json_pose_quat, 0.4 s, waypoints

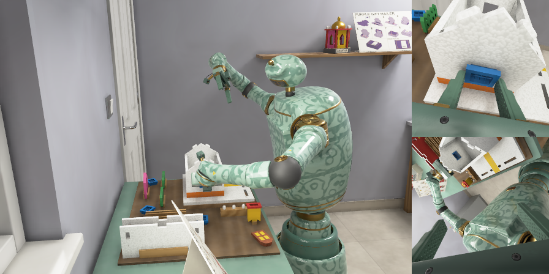R 345 -251 1189, -8 74 -66, -42 -63 -65, 110. L 472 132 908, 0 -85 -53, -100 0 -1, 46. Base. Camera 549 1469 1479, -6 -96 -28, -100 7 -3
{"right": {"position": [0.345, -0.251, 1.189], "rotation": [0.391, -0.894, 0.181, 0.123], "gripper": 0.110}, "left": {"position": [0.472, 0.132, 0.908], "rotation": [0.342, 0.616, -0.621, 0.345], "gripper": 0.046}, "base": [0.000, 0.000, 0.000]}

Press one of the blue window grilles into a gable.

{"left": {"position": [0.471, 0.124, 0.908], "rotation": [0.341, 0.616, -0.620, 0.345], "gripper": 0.041}}
